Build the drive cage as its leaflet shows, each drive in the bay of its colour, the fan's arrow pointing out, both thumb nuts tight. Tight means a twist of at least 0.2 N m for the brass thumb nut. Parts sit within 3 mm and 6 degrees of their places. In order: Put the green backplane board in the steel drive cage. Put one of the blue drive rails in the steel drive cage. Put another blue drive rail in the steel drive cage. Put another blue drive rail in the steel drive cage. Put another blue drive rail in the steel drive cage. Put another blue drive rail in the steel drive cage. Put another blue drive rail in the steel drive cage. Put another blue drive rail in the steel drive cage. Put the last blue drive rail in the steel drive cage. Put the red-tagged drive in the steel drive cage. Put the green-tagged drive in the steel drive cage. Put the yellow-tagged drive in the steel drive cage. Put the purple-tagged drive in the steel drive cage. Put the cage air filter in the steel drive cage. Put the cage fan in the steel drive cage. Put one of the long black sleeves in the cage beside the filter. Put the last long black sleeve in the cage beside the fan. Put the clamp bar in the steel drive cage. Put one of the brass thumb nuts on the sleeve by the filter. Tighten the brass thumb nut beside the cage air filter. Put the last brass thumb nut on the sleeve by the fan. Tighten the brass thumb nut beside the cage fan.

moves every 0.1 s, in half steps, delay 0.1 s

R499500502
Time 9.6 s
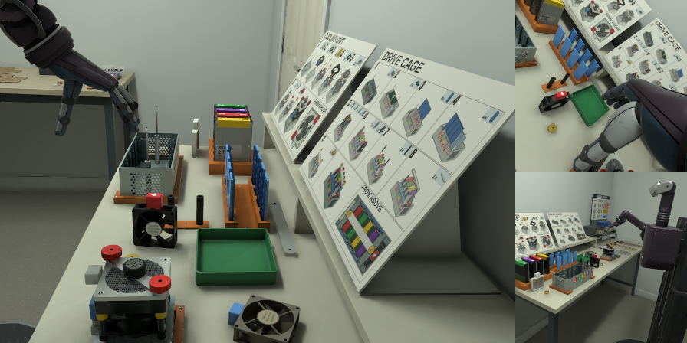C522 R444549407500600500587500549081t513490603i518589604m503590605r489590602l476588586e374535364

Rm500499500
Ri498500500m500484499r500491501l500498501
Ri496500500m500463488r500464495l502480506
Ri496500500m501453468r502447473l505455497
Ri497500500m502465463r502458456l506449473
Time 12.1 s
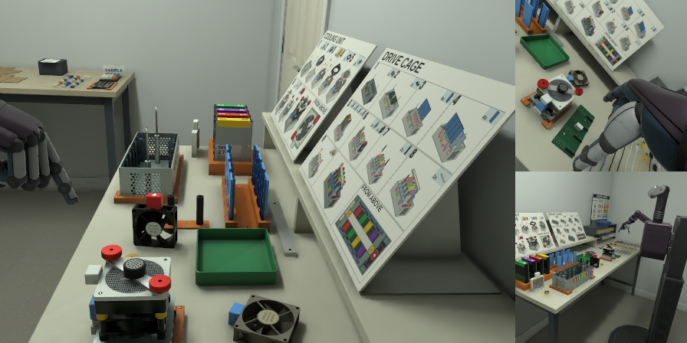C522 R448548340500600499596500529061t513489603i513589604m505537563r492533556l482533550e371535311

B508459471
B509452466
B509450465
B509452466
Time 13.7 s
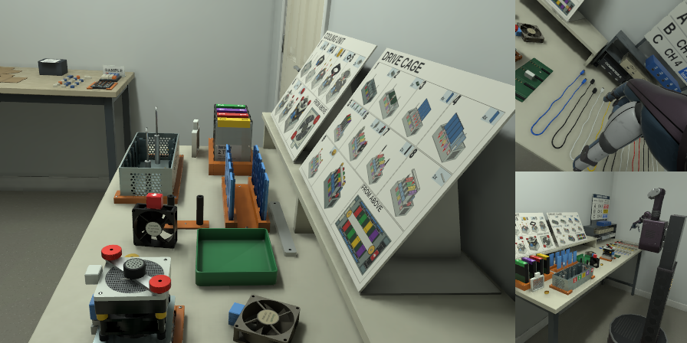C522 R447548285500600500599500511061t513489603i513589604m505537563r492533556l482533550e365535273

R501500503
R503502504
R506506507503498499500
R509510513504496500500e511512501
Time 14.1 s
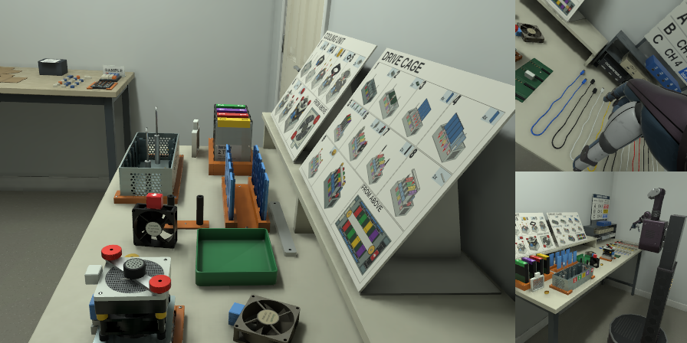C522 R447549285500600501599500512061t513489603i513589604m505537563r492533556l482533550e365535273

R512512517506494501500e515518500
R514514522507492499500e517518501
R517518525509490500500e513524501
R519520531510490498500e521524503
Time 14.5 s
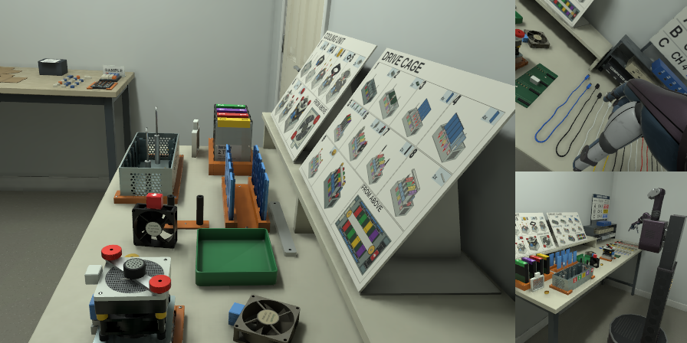C522 R450552289500600506599499517061t513489603i513589604m505537563r492533556l482533550e368539273

R523520535510488498500e525524503
R525520540510486498500e527524504
R528518544510484498500e531524504
R530518549510482498500e538522504
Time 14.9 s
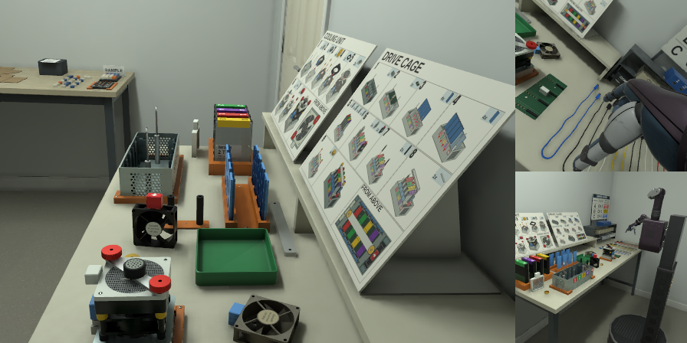C522 R455556297500599513597497526061t513489603i513589604m505537563r492533556l482533550e374543274

R532516555510482498500e540522505
R533514557510480498500e543520507
R531510561508478497500e545516508
R532508564506478496500e545516508
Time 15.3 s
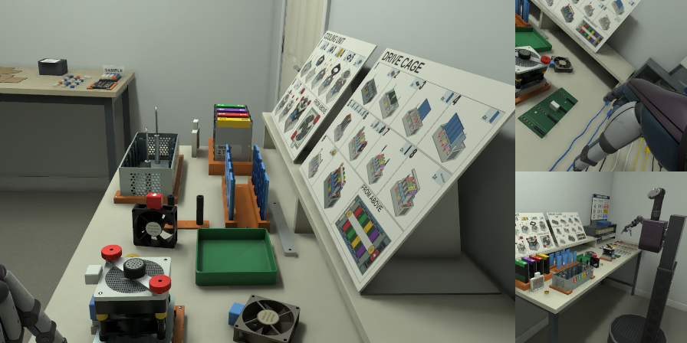C522 R461559308499598519592494539061t513489603i513589604m505537563r492533556l482533550e383547275

R531504565504478495500e551508508
R530502563504478497500e549502508
R527500561502476496500e549500509
R525498560500476496500e547494509
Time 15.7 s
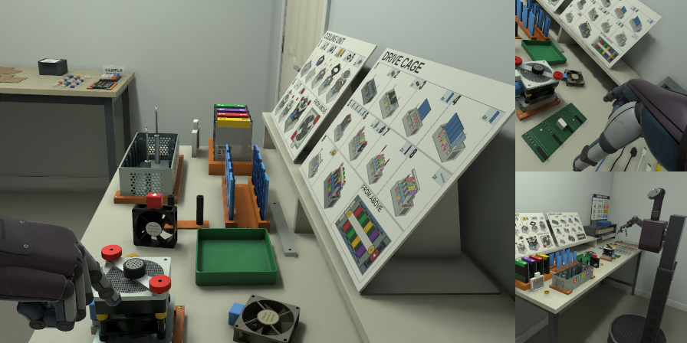C522 R467560320498598520584491553061t513489603i513589604m505537563r492533556l482533550e393547276

R522496557498478495500
R520494551497480496500e542488509
R517492548495482496500e537480506
R515492543493482497500e535474505
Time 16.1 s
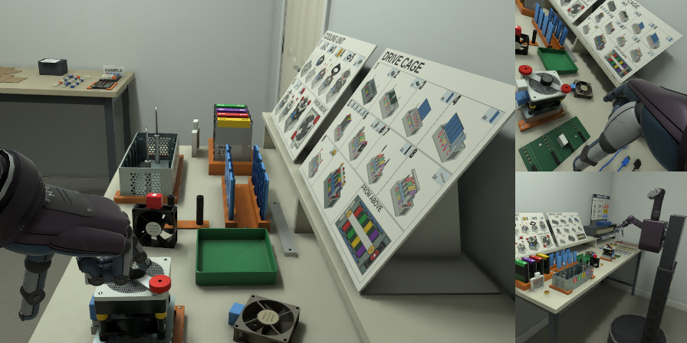C522 R471559330497598517576491565061t513489603i513589604m505537563r492533556l482533550e402544278

R513494535493484497500e529474505
R511494527493486497500e526474506
R510494522493488497500e519470502
R507494519493490497500e515468500
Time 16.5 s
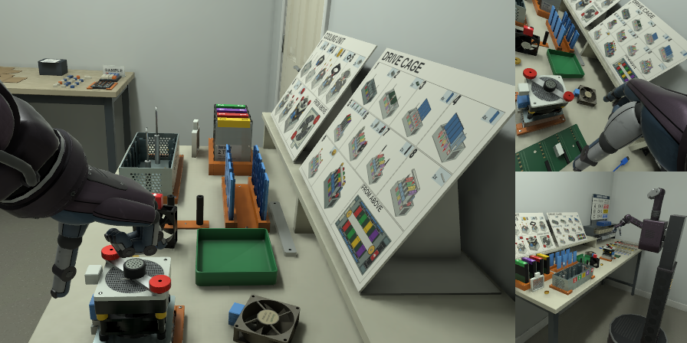C522 R474558336498599511568493573061t513489603i513589604m505537563r492533556l482533550e408539279

R507494514492492498500e512468499
R505496509490494498500e511474501
R506496505492494498500e510478502
R505496504493496497500e504478500
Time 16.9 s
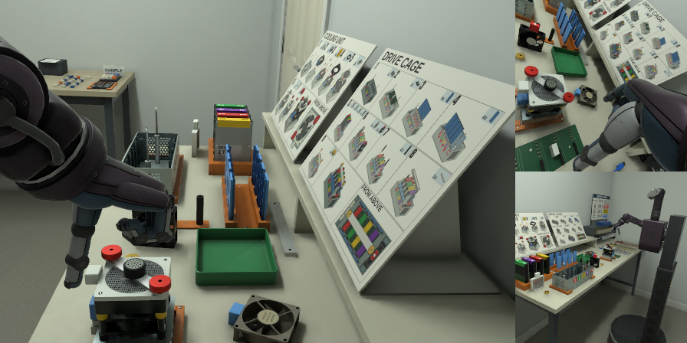C522 R475557337498600505564497576061t513489603i513589604m505537563r492533556l482533550e411533279

R504496502495496497500e503478499
R502496501495498497500e499482497
R500498500496498500500e499482497
R500498500496498500500
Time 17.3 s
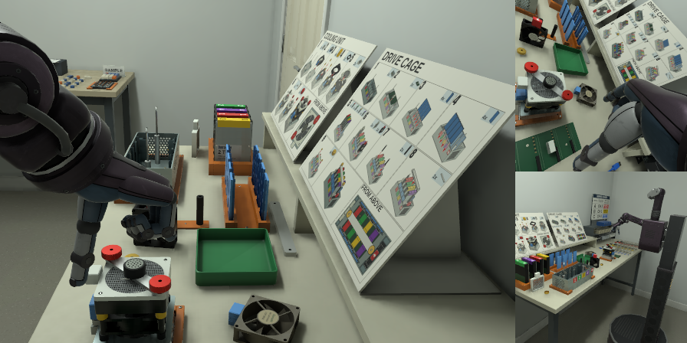C522 R476557337499600501563499578061t513489603i513589604m505537563r492533556l482533550e411529279

hold
R500498500498500499500
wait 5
R498498504
hold
hold
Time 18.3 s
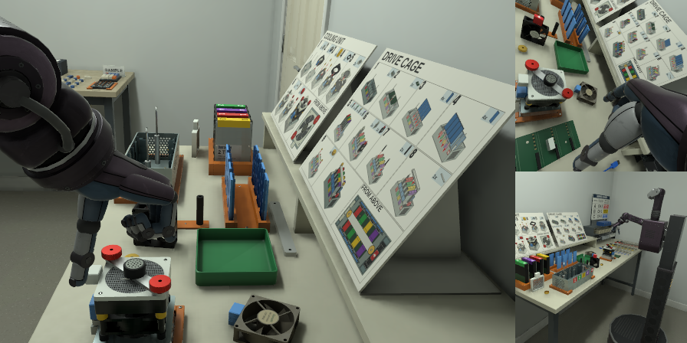C522 R476557337500600500563500578061t513489603i513589604m505537563r492533556l482533550e412529279

hold
R498482504
R498470504500498500500t500505501i500495501
R498484504500492500500t500512501i500489501
R499512502500484500500t500514501i500485501
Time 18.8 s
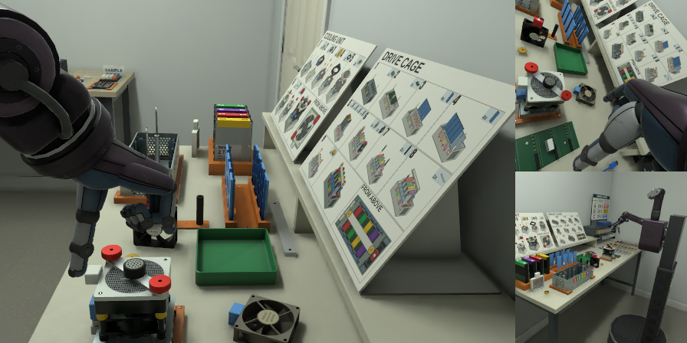C522 R476553337500600500562500579056t513492604i513585605m505537563r492533556l482533550e412528280

R499538502500474500500t500512500i500487500
R499554502498466499500t500502500i500498500
R501564503498462499500t500512500i500488500m500500499r500500499l500500499
R501566503500460500500t500505500i500497500r500501500l500501500
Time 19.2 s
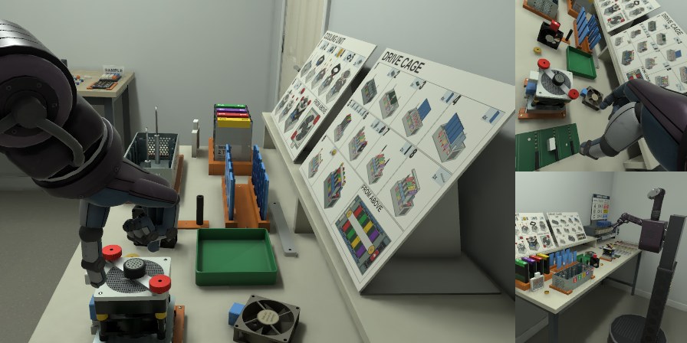C522 R476563337500600500542500591035t513506605i513571605m505537562r492533555l482533550e414531281

R499568502500460500500t501513499i501487499r500500499l500500499
R499568502500460500500t500499500i500502500r500500501l500500501e516518512
R499568502500460500500m500500501
R498566504498458499500
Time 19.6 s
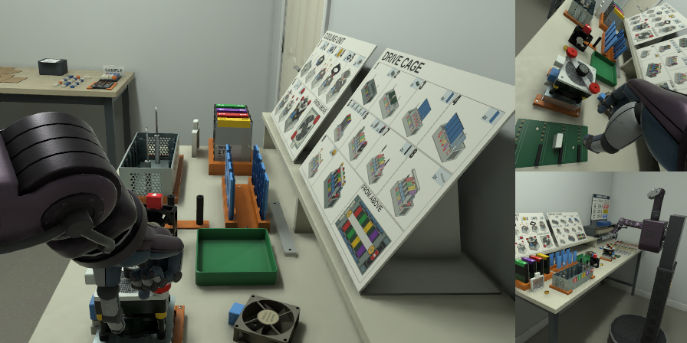C522 R476577337500600500516500599027t513512605i513566605m505537562r492534556l482533550e417535283

R498568504498458499500
R499566502500460500500r500500499
R499560502500464500500e523522522
R497550501498470499500e520512518
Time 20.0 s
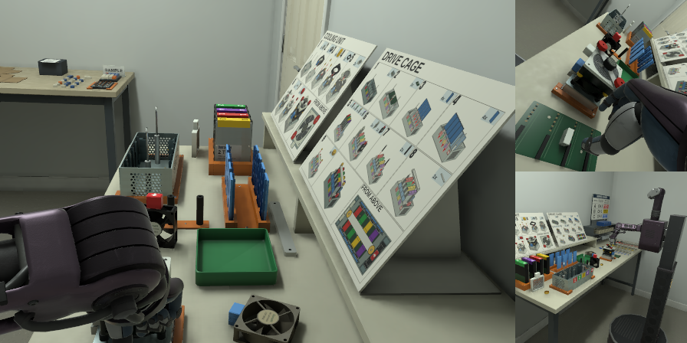C522 R476589337499600500490500600030t513510605i513568605m505537563r492534556l482533550e422541288

R499538502499478497500e516502512
R497530501498488499500e511504510
R499518502500494500500e506502505
R499506502500498500500
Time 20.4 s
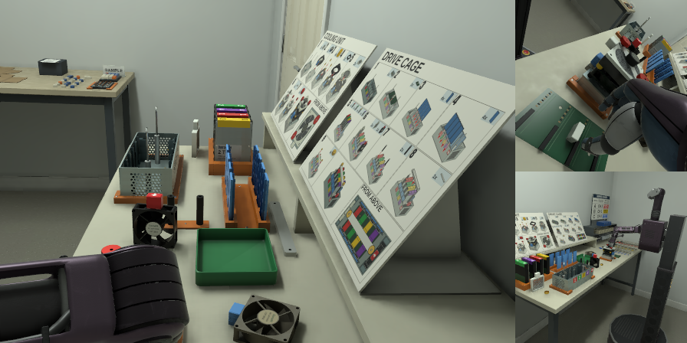C522 R476597337500600500477500597030t513510605i513568605m505537563r492534555l482533550e425542290

hold
R497498501
hold
R497508501
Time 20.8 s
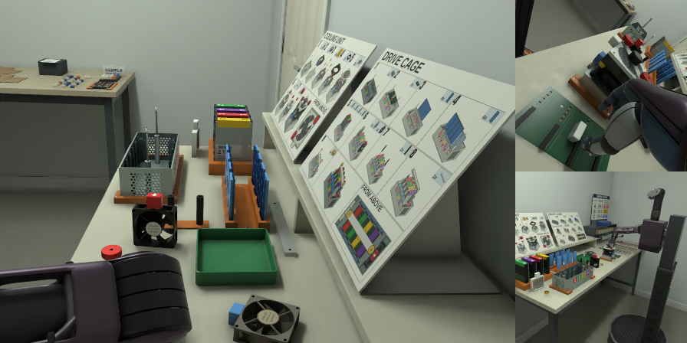C522 R476597337500600500477500597030t513510605i513568605m505537563r492534555l482533550e425542290

R496526498
R496542498
R498548499
R497544501t500505500i500495500
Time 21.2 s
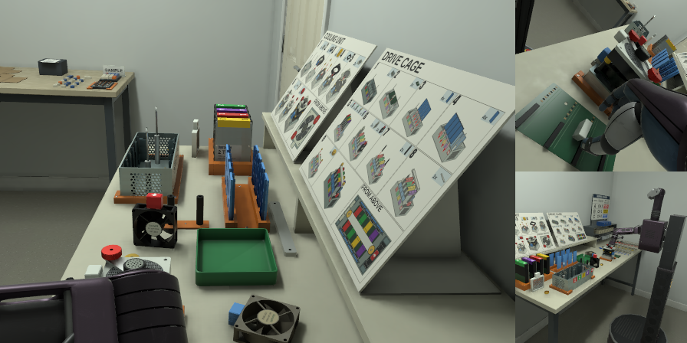C522 R476604337500600500477500597030t513510605i513568605m505537563r492534555l482533550e425545291

R499532502500500500500
R497520501t500505500i500495500
Rt500504500i500495500
Rt500505500i500495500
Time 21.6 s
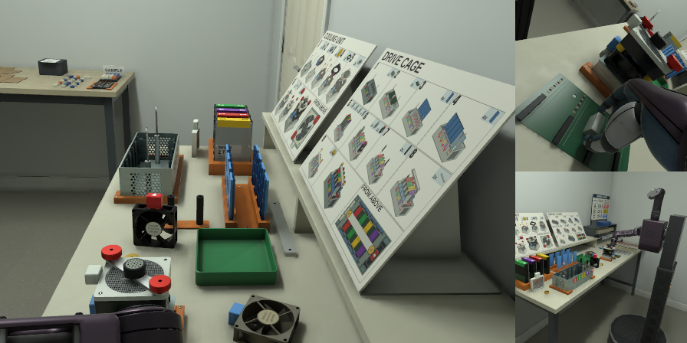C522 R476609337500600500477500597023t513514605i513563606m505537563r492534555l482533550e425547292

R499498502i500495500
Rt500505500i500495500
Rt500505500i500494500
Rt500503500i500494500
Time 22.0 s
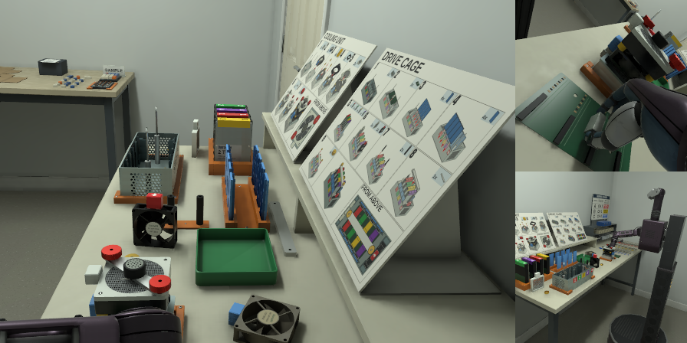C522 R476609337500600500477500597015t513519605i513557606m505537563r492534555l482533550e425547292

Rt500506498i500494498m500500499l500500499
Rt501514496i502487496m500500497r500500498l500500498
R499496502t502522493i503481493l501500498
R499476502t502522493i503480492m500500497r500500497l501500498
R499448502i502479492m500500497l501500498
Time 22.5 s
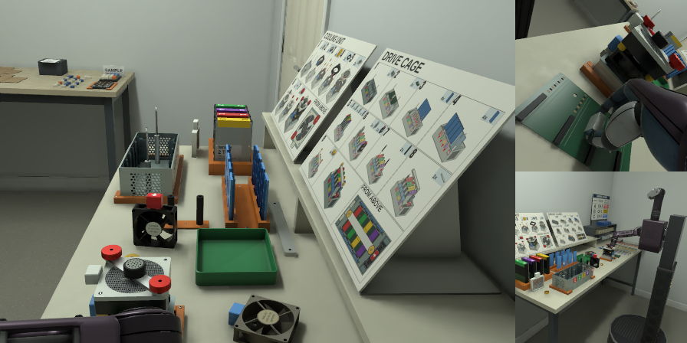C522 R476609337500600500477500597013t513521604i514556605m505537560r492534554l482533549e425547292

R497418501r500500498e492464483
R498398504500502500500m500500497r500500498l500500498e495448482
R498388510500506500500r500500498e497438483
R499388517500512500500e498440486
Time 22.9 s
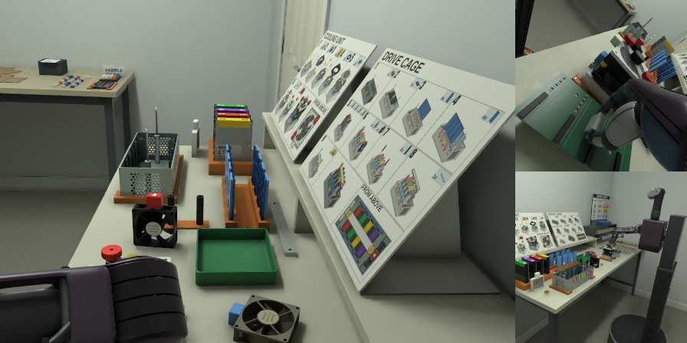C522 R476592337500600500478500597013t513521604i512555605m505537557r492533551l482533546e424537288

R499402530502524501500t501522493m500500498r500500498l500501498e496454489
R500422542502532501500e492468489
R500448548500538500500
R500472548500540500500m500501498r500501499l500501499
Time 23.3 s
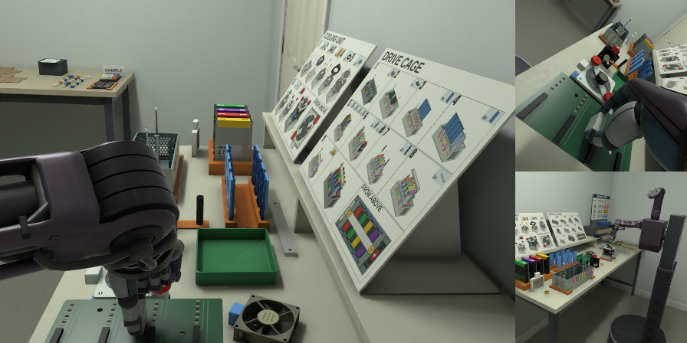C522 R476573344500600500498500600013t513521604i512555605m505537554r492533549l482534544e423530286

R501484551500540500500
R501490551500540500500
R501490551500540500500
R501490551502540501500r500501499l500501499
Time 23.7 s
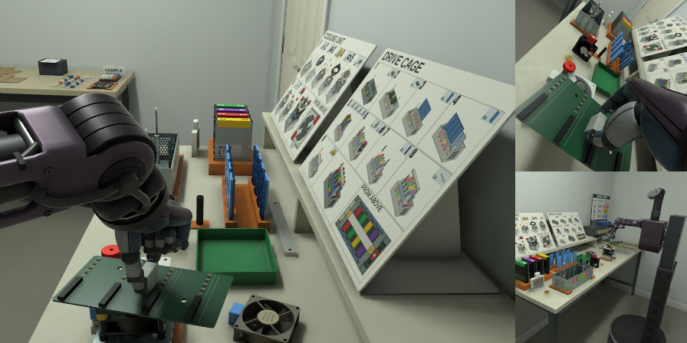C522 R476571353500600499523501597013t513521604i512555605m505538553r492534548l482535544e424529287

R501492551502540501500
R501492551501540498500
R499490550501540498500
R499490550500540500500r499501499e524488520
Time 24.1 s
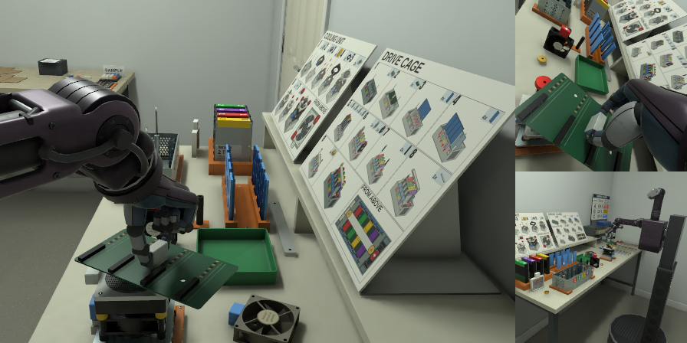C522 R477570363500600500548500588013t513521604i512555605m505538553r492535547l482536543e427528290

R501490551500540500500e528486524
R501490551500540500500
R499490550500540500500
R499490550500540500500
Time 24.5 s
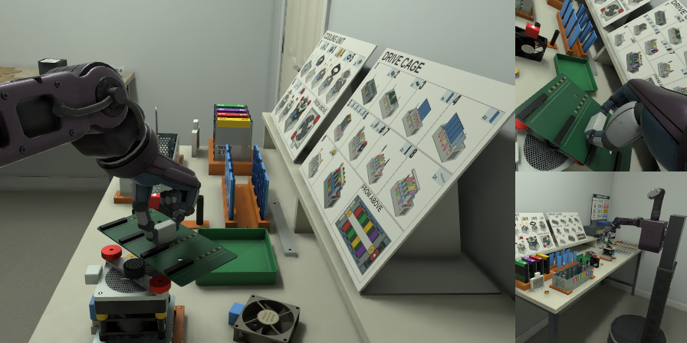C522 R477568372500600500571500571013t513521604i512555605m505538553r491536547l481536543e434525296

R501490551500540500500
R501490551500540500500
R501490551500540500500e539482554
R501490551501542498500e538470560
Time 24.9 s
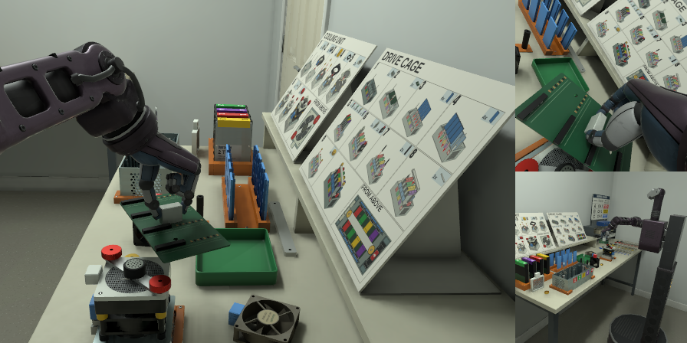C522 R477566384500600500589501546013t513521604i512555605m505538553r491536547l481536543e442524306

R501490551501542498500e536462565
R499492550500540500500e532458572
R499492550500540500500e527444579
R501490551500540500500e520430584
